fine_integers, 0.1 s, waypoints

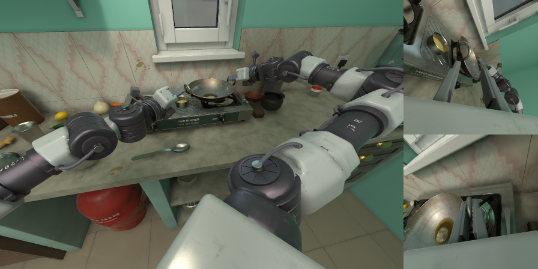R 373 -733 100, 87 -30 -39, -40 -90 -20, 9. L 427 -410 128, 18 -98 -11, -61 -20 77, 43. Camera 99 -74 348, 42 -61 -67, -83 -56 0
37331,-73292,9987,24779,-6977,16967,899,42668,-40970,12822,16661,-4321,6571,4257

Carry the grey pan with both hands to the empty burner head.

38710,-69993,9872,25629,-5557,17136,0,42692,-40928,12829,16663,-4319,6573,4257
